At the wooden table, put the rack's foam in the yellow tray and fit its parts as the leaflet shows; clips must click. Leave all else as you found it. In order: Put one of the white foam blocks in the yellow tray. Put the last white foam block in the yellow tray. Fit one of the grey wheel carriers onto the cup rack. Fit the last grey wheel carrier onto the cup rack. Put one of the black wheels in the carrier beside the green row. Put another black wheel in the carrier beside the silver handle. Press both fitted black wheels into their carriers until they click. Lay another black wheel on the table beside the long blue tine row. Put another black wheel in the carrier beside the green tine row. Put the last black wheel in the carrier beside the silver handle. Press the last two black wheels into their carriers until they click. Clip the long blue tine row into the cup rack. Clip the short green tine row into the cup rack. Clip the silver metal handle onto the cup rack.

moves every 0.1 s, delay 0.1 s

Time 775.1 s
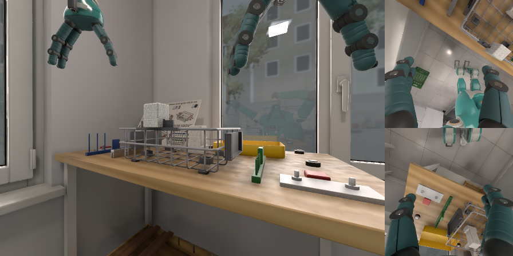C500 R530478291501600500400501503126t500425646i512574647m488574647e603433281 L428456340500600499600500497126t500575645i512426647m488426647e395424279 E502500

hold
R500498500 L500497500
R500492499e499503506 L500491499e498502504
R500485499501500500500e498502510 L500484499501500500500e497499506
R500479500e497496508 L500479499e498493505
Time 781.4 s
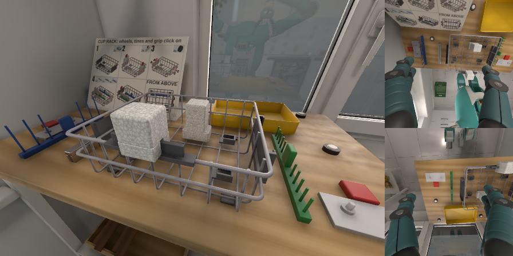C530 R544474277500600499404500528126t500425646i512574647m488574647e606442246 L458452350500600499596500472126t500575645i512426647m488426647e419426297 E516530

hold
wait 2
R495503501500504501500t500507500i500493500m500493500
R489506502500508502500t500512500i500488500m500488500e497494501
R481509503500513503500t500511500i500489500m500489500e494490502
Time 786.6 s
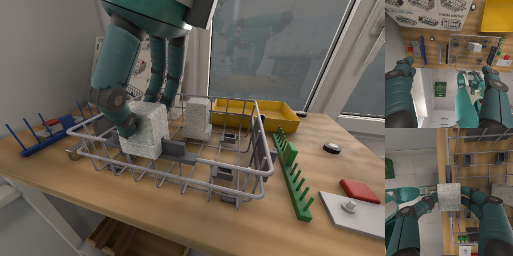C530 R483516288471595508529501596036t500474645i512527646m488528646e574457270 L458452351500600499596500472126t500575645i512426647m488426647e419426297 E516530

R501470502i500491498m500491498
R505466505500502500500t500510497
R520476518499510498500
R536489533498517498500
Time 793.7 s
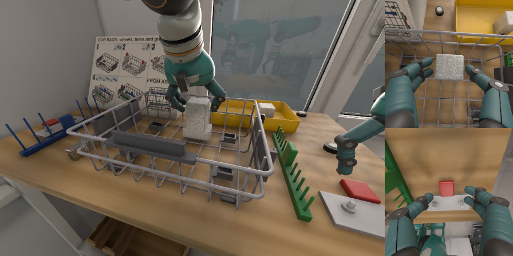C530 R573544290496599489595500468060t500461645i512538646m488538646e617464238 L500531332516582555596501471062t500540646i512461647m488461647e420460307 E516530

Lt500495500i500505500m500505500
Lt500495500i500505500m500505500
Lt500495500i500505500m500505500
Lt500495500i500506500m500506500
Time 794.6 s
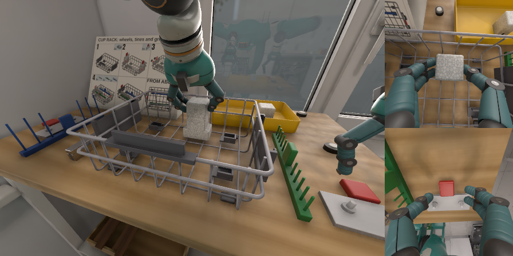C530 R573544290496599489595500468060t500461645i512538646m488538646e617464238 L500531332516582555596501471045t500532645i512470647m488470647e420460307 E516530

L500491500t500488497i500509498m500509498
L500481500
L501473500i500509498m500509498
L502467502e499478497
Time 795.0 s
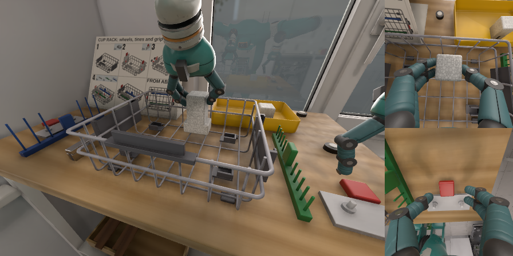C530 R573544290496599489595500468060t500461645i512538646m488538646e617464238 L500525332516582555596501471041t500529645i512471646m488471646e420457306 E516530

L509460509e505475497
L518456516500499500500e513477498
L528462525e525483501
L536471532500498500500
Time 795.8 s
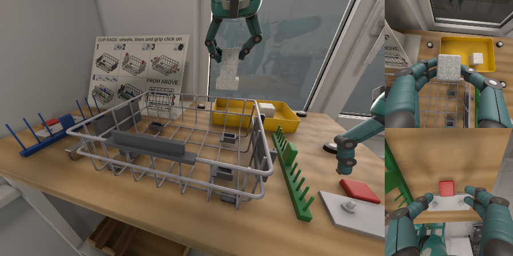C530 R573544290496599489595500468060t500461645i512538646m488538646e617464238 L524505353515582555597500474036t500527645i512473646m488473646e440447307 E516530

L523551520501499500500
L517554515501499500500
L511547510t500491498i500508499m500508499
L507536507501499499500
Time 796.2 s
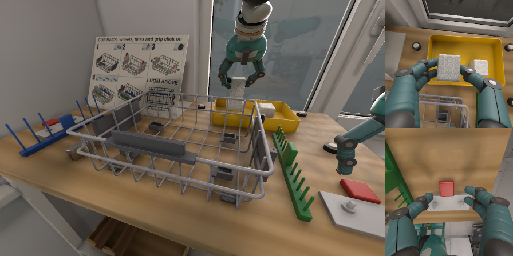C530 R573544290496599489595500468060t500461645i512538646m488538646e617464238 L533526361513582555597501476035t500526645i512474646m488474646e455461306 E516530

L503523503
L501515500500500500500
L500507500
L499505499
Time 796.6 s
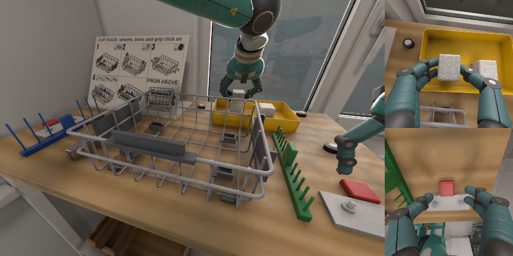C530 R573543290496599489595500468060t500461645i512538646m488538646e617464238 L534534363513582556597500477034t500526645i512475646m488475646e459468305 E516530

hold
hold
R498506500t500504500i500496500m500496500 L500504500t500493498i500505499m500505499
R497513500499500501500t500503500i500498500m500498500 L500503500t500498500i500502500m500502500
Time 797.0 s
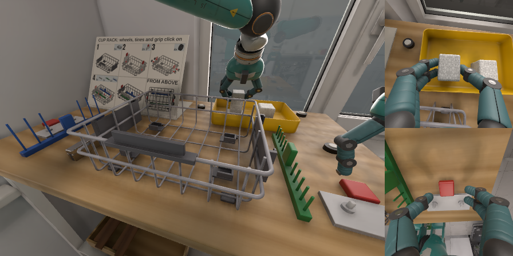C530 R573544290496599489595500468059t500461645i512538646m488538646e617464238 L534534363513582556597500477033t500526645i512475646m488475646e459468305 E516530

R497516501t500506500i500495500m500495500 Lt500501500i500499500m500499500
R498515502t500501500i500499500m500499500 Lt500503500i500498500m500498500
R498513501t500504500i500496500m500496500 Lt500503500i500496500m500496500
R499509500t500500501i500500501m500500501e498501502 Lt500504500i500495500m500496500
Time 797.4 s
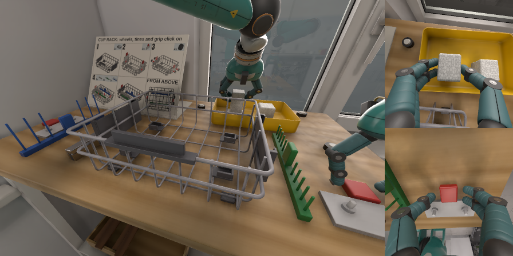C530 R571551290495599487595500468052t500465645i512534646m488534646e615468240 L534535363513582556597500477039t500529645i512473646m488473646e459468305 E516530

R500505500t500504500i500497500m500497500 Lt500512500i500488500m500488500
Rt500500501i500499500m500499500 L500499500t500513500i500488500m500488500
Rm500499500 L500491500
Rt500499500i500499501m500501500 L499480500
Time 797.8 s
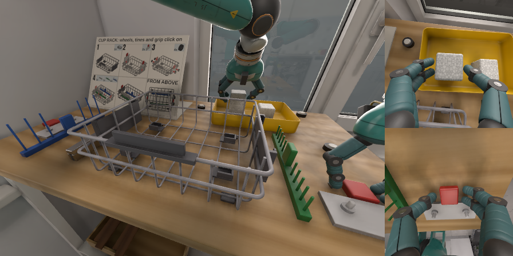C530 R572552290496599488595500468048t500467646i512534646m488532647e615468241 L534535362513582556597500476059t500539645i512463646m488463646e459468305 E516530

L495470500500499499500
L486468500498497499500
L467473499496492498500
L447483498493487496500
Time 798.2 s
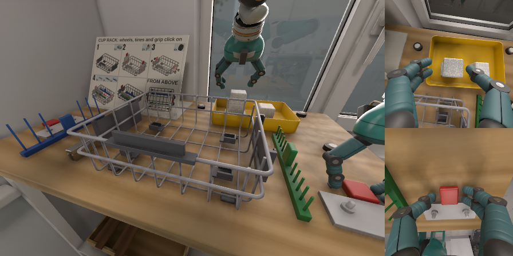C530 R572552290496599488595500468050t500466646i512534646m488533647e615468241 L530522362513583555598499480065t500542645i512460646m488460646e455462306 E516530

R500503500i500499501 L438487498492485495500
L435489497492484495500e445487499
Ri500498501 L436491497492484495500e447488495
L436493497492484496500e449491492
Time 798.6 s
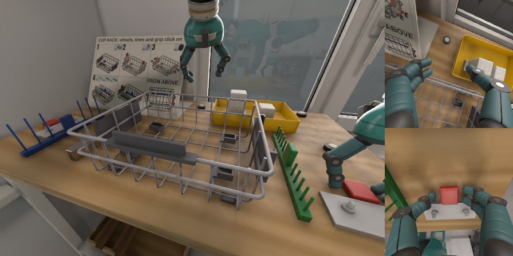C530 R572552290496599488595500468050t500466646i512534646m488533647e615468240 L499516360507588547599489506065t500542645i512460646m488460646e426455307 E516530

Ri500498501 L435497497493484497500e452494490
L436498498494483498500e454494487
L436499498494483498500e457495484
L436499497493483498500e459495481
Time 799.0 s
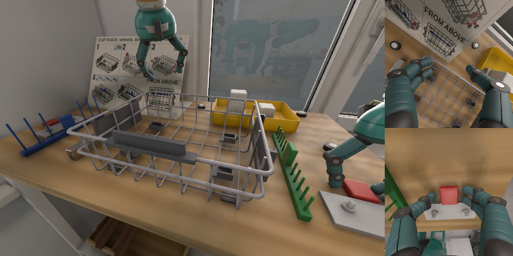C530 R572552290496599488595499468049t500466646i512533647m488533647e615468241 L470515359500592539594487532065t500542645i512460646m488460646e405452301 E516530

Ri500498501 L436499497493483497500e461495479
L436501497494483498500e464496478
L436501498494484498500e467496477
L435502498494483498500
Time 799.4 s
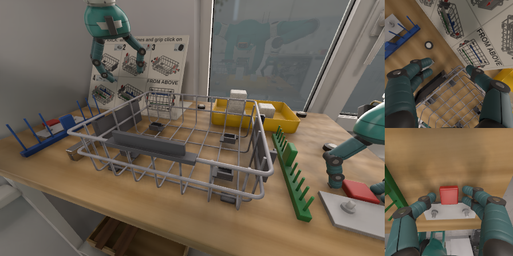C530 R572552290496599488595500468049t500466646i512533647m488533647e615468240 L442515357495595530582487556065t500542645i512460646m488460646e389450291 E516530

L436507498494483498500
L437512497494483499500
L440520498495482500500
L443528498495482500500
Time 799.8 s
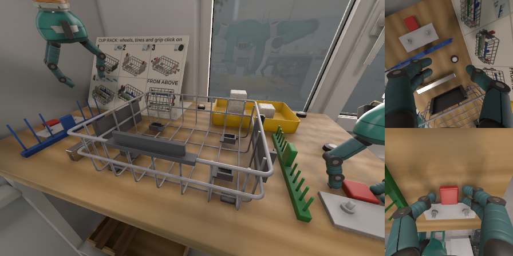C530 R572552290496599488595500468049t500466646i512533647m488533647e615468241 L417519355491597521566490574065t500542645i512460646m488460646e381450284 E516530

L446535498495482500500
L448538498496482501500
L451538499496483502500
L455535499497485501500e500512503
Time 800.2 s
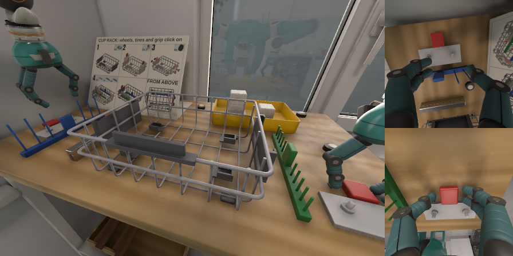C530 R572552290496599488595499468049t500466646i512533647m488533647e615468241 L393534354486598511544496590065t500542645i512460646m488460646e376454281 E516530

L466527499498489501500e501509503
L478517499498492501500e502506503
L490508500
hold
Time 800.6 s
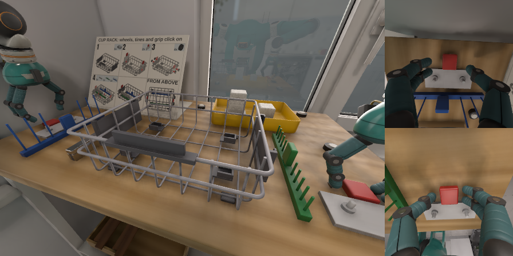C530 R572552290497599488595499468049t500466646i512533647m488533647e615468241 L380544353484599505529500596065t500542645i512460646m488460646e377459283 E516530

hold
Ri500498500
L500500500
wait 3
R500503500t500505500i500494500m500495500 L500507502t500495500i500505500m500505500
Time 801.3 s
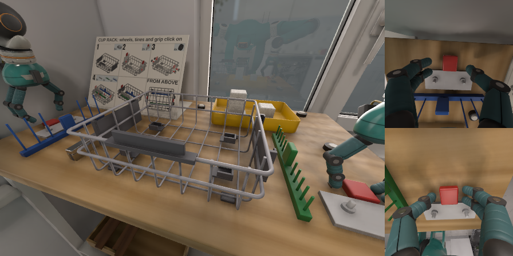C530 R572552290496599488595500468049t500466646i512533646m488533647e615468241 L380544353483599505529500596065t500542645i512460646m488460646e377459282 E516530

R500502500i500495500 L500513503
Rt500505500m500495500 L500516502t500495500
Rt500505500i500495500m500495500 L500515502t500495500i500504500m500504500
Rt500505500m500495500 L500513501t500491499i500507499m500507499
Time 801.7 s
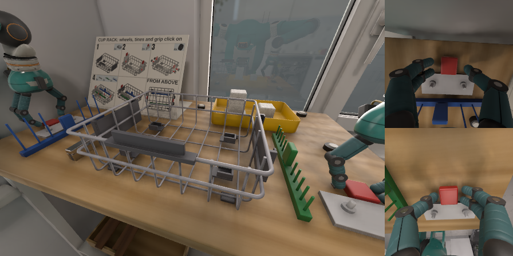C530 R572552290496599488595500468042t500471646i512532646m488529647e615468240 L380549354483599505529500596056t500537645i512464646m488464646e378461284 E516530

Rt500505500i500500501m500495500 L500510500t500497500i500503500m500503500
Rt500505500i500501500m500495500 L500505501t500489498i500509499m500509499
Rt500506498i500495499m500495499 L500503501t500502501i500499501m500499501
Rt500520492i500483496m500484495
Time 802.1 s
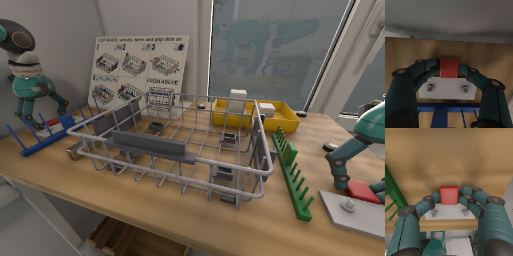C530 R572552290496599488595500468035t500475646i512531646m488525647e615468241 L380552354483599505529501596043t500529644i512470646m488469646e379463285 E516530

Rt500532484i500472492m500474490
Rt500534481i500474491m500469487 Lm500497501
Rt500535481i500475491m500468486 Lm500497502
Rt500534482
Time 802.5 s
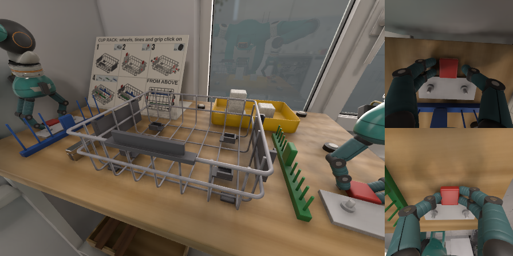C530 R572552290496599488595500468029t500479644i512526645m488525646e615468241 L380552354483599504529501596049t500534646i512468647m488468646e379463285 E516530

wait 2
R500499500
R500491500 Lm500497502
R499481501501499501500
R497469502506493507500 Lm500496502
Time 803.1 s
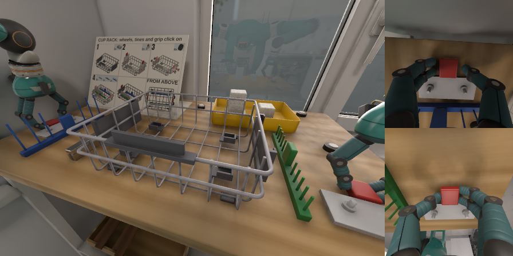C530 R572551290496599488595500468029t500479644i512526645m488525646e615467240 L380552354484599504529501596049t500534646i512468647m488468646e379463285 E516530

R495461502511485513500
R495460502515480516500
R494462502517478519500
R494464503518478520500 Lm500496501
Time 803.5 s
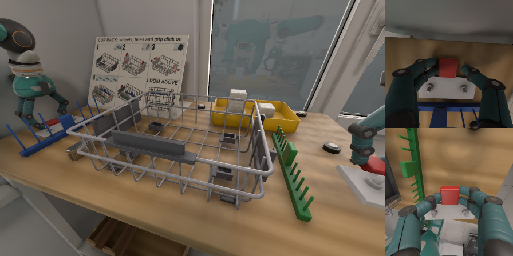C530 R570535291481598500597519489029t500479644i512526645m488525646e621461230 L380552354484599504529501596049t500534646i512468647m488468647e379463285 E516530

R493464504518478520500
R492466504519478519500
R491469505519478519500
R488472506521478518500e504508488
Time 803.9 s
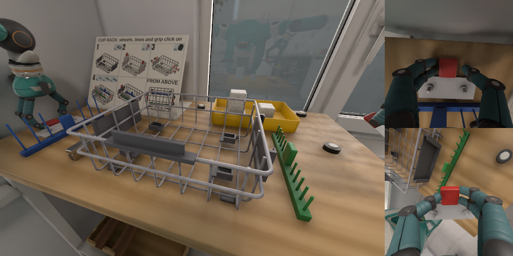C530 R566519293450585515585544529029t500479644i512526645m488525646e627460217 L380552354484599504529501596049t500534646i512468647m488467647e379463285 E516530

R485476508523480518500
R480483510524482517500
R474490511526483516500 Lm500495501
R470496513528486516500
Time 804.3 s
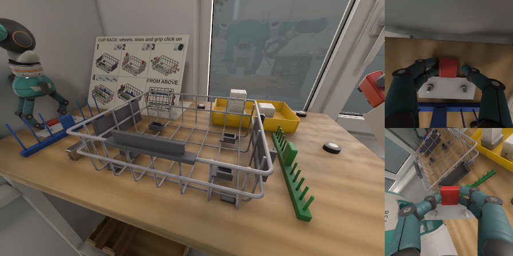C530 R559508296425562521558547567029t500479644i512526645m488525646e628467214 L380552354484599504529501596049t500534646i512468647m488468647e379463285 E516530

R467501514530489516500 Lm500495500
R466503514531491515500
R468503514530493514500
R474502511524496511500
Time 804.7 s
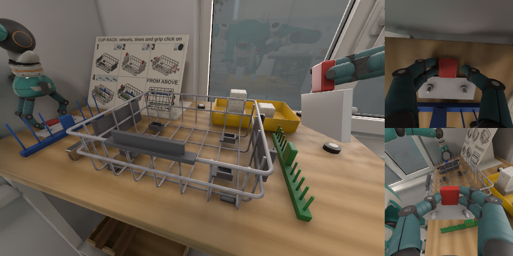C530 R544507302409531527535522591029t500479644i512526645m488525646e624486216 L380552354484599504529501596049t500534646i512468647m488467646e379463285 E516530

R481502508518498507500
R490501504510499503500
R497501501503500501500 Lm500496502
hold
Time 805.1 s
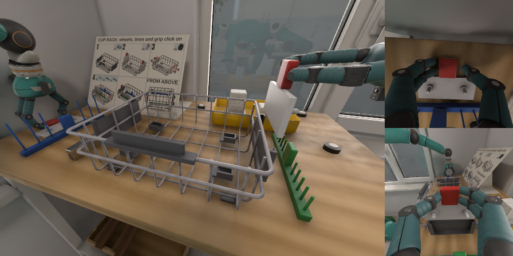C530 R536507306405512529529500596029t500479644i512526645m488525646e618501219 L380552354484599505529500596049t500534646i512468647m488467646e379463285 E516530

hold
hold
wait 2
R498504499502500500500 L499503499t500495500i500505500m500504501
R497508499503500500500 Lm500504500
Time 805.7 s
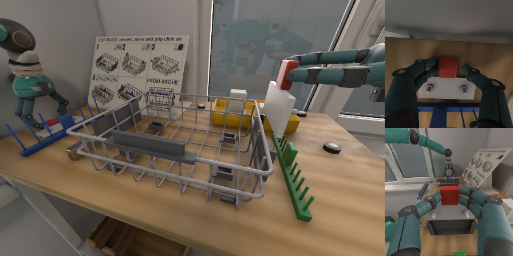C530 R536507306405512529530500596029t500479644i512526645m488525646e618501219 L380552354484599504529501596049t500534646i512468647m488467646e379463285 E516530

R497510499503500500500 L500502499t500495500i500505500m500505500
R498508500 Lt500495500i500505500m500505500
R499505501 L500502501t500495500i500505500m500505500
Lt500495500i500505500
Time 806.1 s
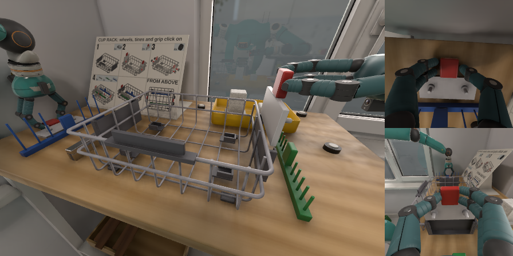C530 R535511305405511530530496595029t500479644i512526645m488525646e617505218 L380552354483599504529501596039t500527646i512474647m488470646e379463285 E516530

Rt500533483i500475492m500467485 Lt500495500i500505500m500505500
R500500500 Lt500500499i500501500
Lm500505500
Li500500499m500505500
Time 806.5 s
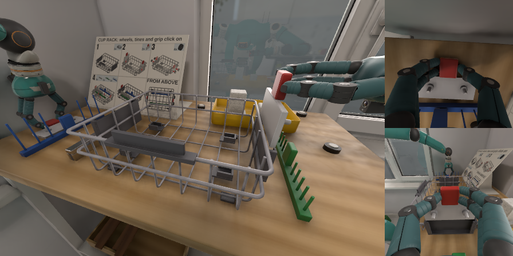C530 R535511305405511530530496595029t500479644i512526646m488524646e617505218 L379552354483599504529501596034t500525646i512475647m488473646e379463285 E516530

hold
Lt500501500m500505500
hold
Lm500505500
hold
L500501501t500494499i500505499m500505499
L500493501t500479493i500516495m500516495
